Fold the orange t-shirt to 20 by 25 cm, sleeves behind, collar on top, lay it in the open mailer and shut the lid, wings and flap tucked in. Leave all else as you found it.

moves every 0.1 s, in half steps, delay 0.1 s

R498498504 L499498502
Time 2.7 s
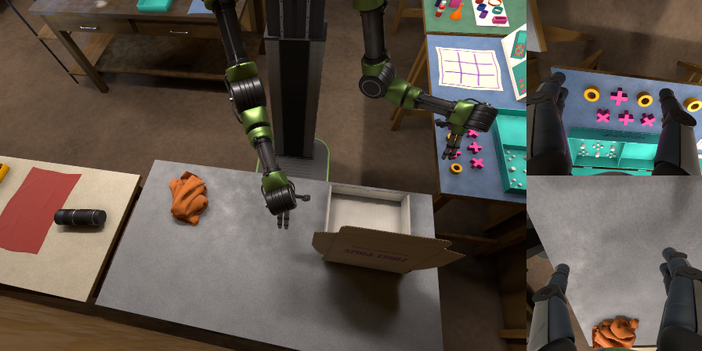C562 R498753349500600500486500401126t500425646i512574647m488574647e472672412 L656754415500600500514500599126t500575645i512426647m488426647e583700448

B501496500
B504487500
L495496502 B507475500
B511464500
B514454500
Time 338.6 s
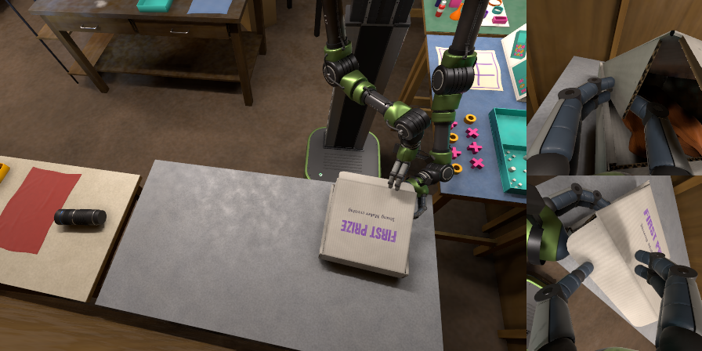C562 R598743366484579441442444441058t500462646i512537647m488537646e552698462 L609763343460501408409485540000t500506644i512493645m488489646e645699443

R500478509
R499480506 L500496504
R500484504 L500494504t500482490i500508497m500518492
Lt500494497i500503499m500507498
Lt500501500i500499500m500499500
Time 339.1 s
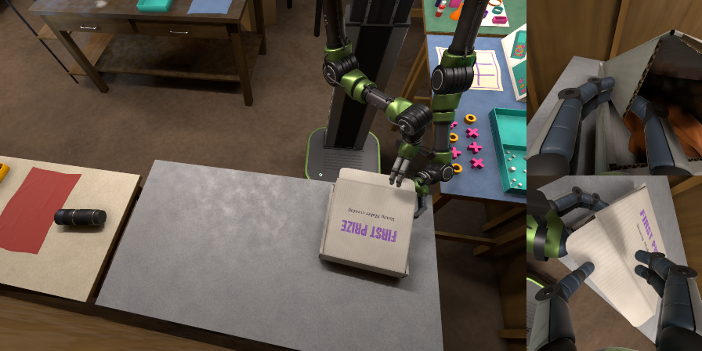C562 R598739367483579441442444441057t500463646i512537647m488537646e552699463 L609763343460501408409485539000t500506644i512493646m488489646e645699444

Lt500502500i500498500m500498500
R498498504t500499500 L499496502t500503500i500497500m500497500
Lt500503500i500496500m500496500
Lt500510500i500493500m500492500
Lt500509501i500493501
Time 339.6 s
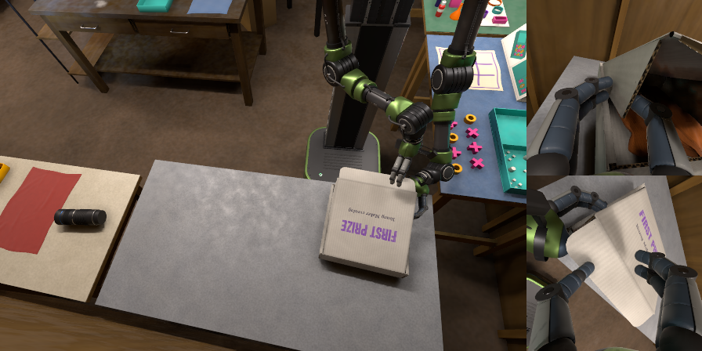C562 R598738368483579441442443441057t500463646i512537647m488537646e552699463 L610762343460501408410484540007t500510645i512489646m488485646e645700444

Lm500497500
Rt500499499 Lm500501500
hold
Rt500498500 Lt500501500m500502500
hold
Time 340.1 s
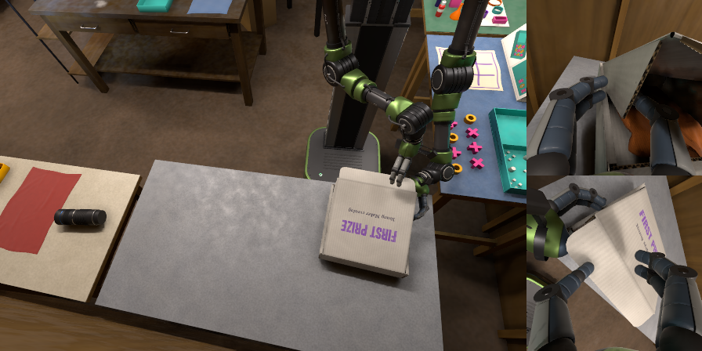C562 R598738368483579441442443441058t500462645i512537647m488537646e552699463 L610762343460501408410484540020t500519645i512483647m488482646e645700444

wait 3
L497498501
hold
hold
L497498501
hold
hold
Rt500499501 L499498502
L500498504
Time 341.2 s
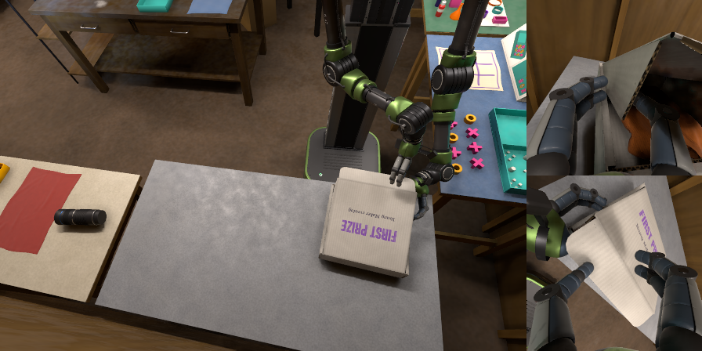C562 R598738368483579441442444441058t500462645i512537647m488537646e552699463 L609762343460501408410484540020t500519645i512483647m488482646e645699444

L501498507501502498500
L502498514
Rt500499500 L504498520502504496500
L505500527502504496500
L507500532502504495500
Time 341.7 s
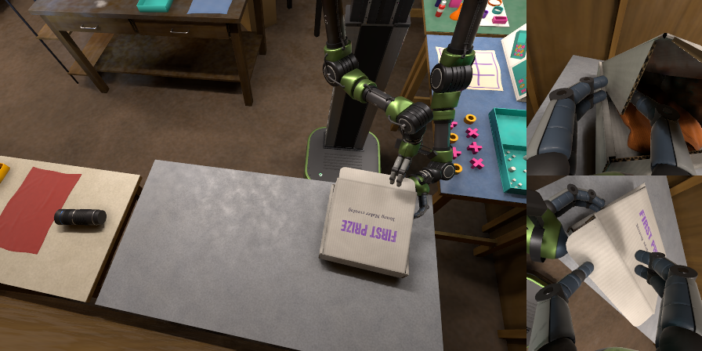C562 R598738368483579441442444441058t500462646i512537647m488537646e552699463 L610762345458502409410485541020t500519645i512483647m488482646e645700447

L508500535503504493500
L509498537503506493500
L511498538506510492500
Rt500499499 L512498536508512488500
L516498533508514486500
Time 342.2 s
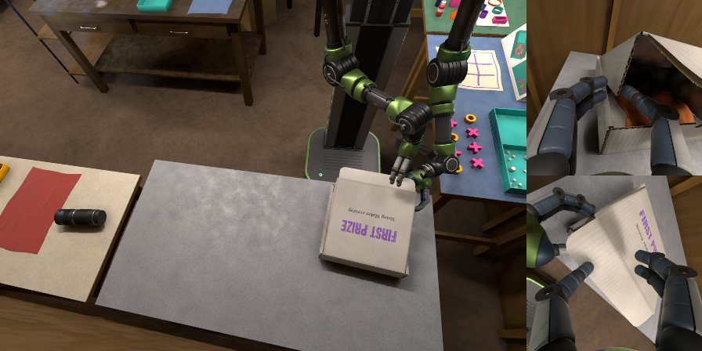C562 R598738368483579441442444441058t500462646i512537647m488537646e552699463 L612763351454507411411488545020t500519645i512483647m488482646e646703456

L516498533509514484500
L516498527509514484500
L517500516509514484500
Rt500500501 L519500506509516484500
L522502501509516484500
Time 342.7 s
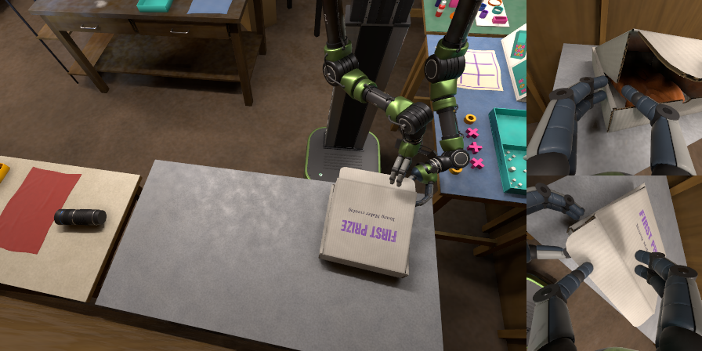C562 R598738368483579441442443441059t500461645i512537647m488537646e552699463 L615763357447518417415495553020t500519645i512483647m488482646e646704463

L521504498509514484500
Rt500501500 L519506493508512486500
L516506490508510488500
L511506490507510490500
L507506494
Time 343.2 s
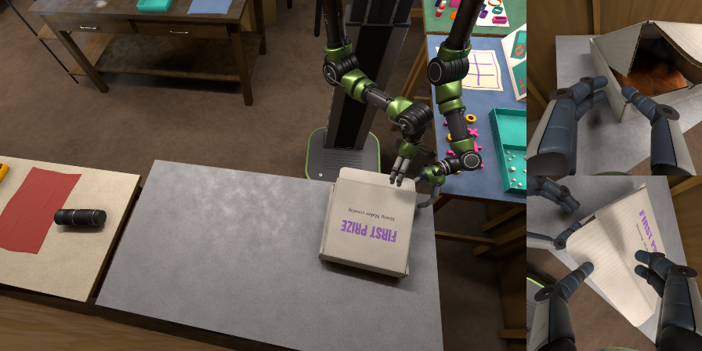C562 R598738368483579441442444441058t500462646i512537647m488537646e552699463 L619765356442528424420499560020t500519645i512483647m488482646e648703459

hold
hold
hold
L499502502
L500506500
L500510500
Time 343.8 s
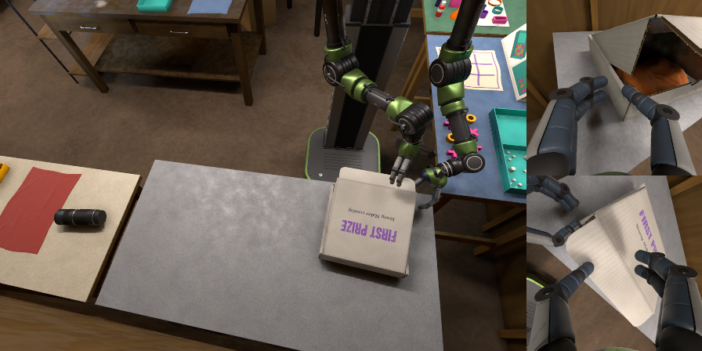C562 R598738368483579441442443441057t500462646i512537647m488537646e552699463 L620765355441531425422500562020t500519645i512483647m488482646e648703457

L499512502
L499512502
Lt500499500
hold
Rt500499500
hold
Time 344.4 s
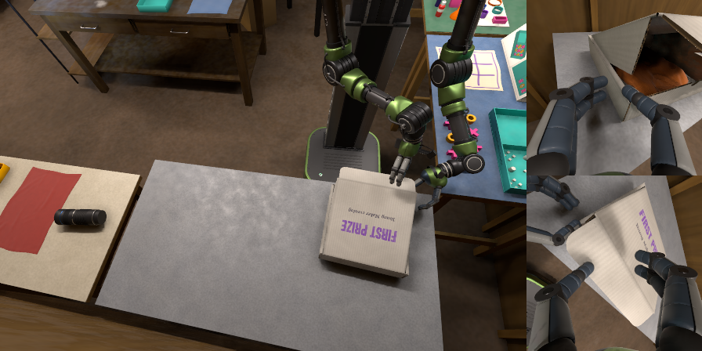C562 R598738368483579441442443441057t500462646i512537647m488537646e552698463 L620766355440529425422499562020t500520645i512483647m488482646e649702455

hold
R499500497
R499502497
R498508495
R498516495
R497520492
R496524489
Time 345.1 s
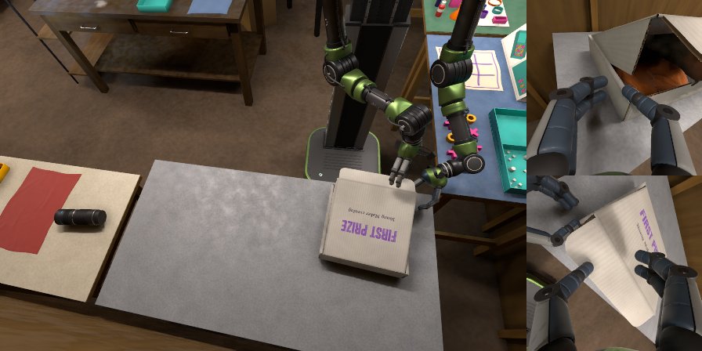C562 R598740367483579441442444441058t500461645i512537647m488537646e552698462 L620766355440529425422499562020t500520645i512483647m488482646e649702455

R497524488 Lt500498500
R497522488t500501500 Lt500498501
R497520488
R495516487
R496514489
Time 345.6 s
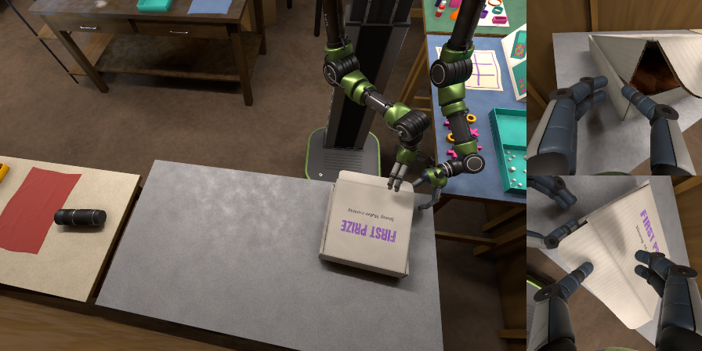C562 R597744365483579441442444441058t500461645i512537647m488537646e553698461 L620766355440529425422499562020t500519646i512483647m488482646e649702455

R496510489
Rt500501500 Lt500498499
hold
hold
hold
R500498500
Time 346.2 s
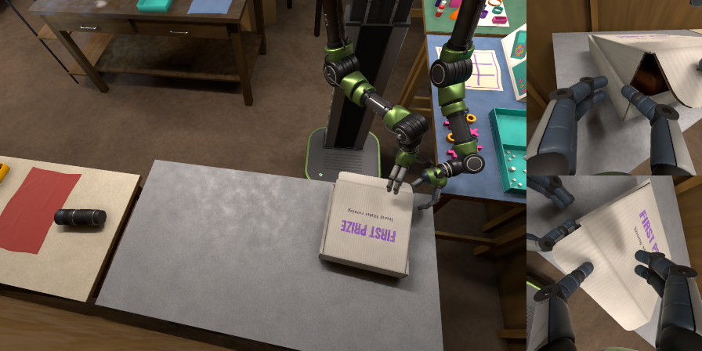C562 R597746364483579441442444441058t500461645i512537647m488537646e553698460 L620766355440529425422499562020t500519646i512483647m488482646e649702455

R498494504497500501500i500501500m500501500
R499488506495500502500
R500484511494498504500t500499500i500503500m500503500 Lt500499499
R501480518491498505500t500498500i500502500
R503480523489496506500t500496500i500504500m500504500
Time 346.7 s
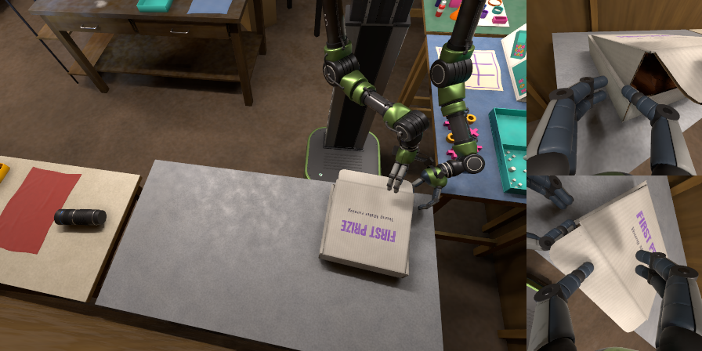C562 R597744364483577439443442442060t500461645i512538647m488538646e552698462 L620766355440529425422499562020t500519645i512483647m488482646e649702455

R505482528486496507500 Lt500498500
R504486530483496508500t500496500i500504500m500503500
R505488533481496509500m500503500
R503492532481496509500t500496500i500504500m500504500
R503496532479496508500
